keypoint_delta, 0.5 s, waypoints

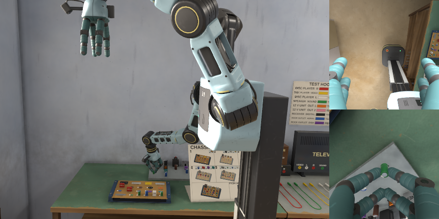R -35 642 1587, 18 95 24, -79 0 61, 6, tips 19 -11 130, 19 12 130, -19 6 128, -19 -5 128. L -191 -28 772, 0 100 0, -4 0 100, 112, tips 19 66 131, 19 -66 131, -19 -66 131, -19 66 131. Base. Camera 702, 1 17 99, 100 -3 0

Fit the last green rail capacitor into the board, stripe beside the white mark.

R493492443456501530458501499t500515493i500476488m500484491r500517490 L500500500500500500500500500 B500500500
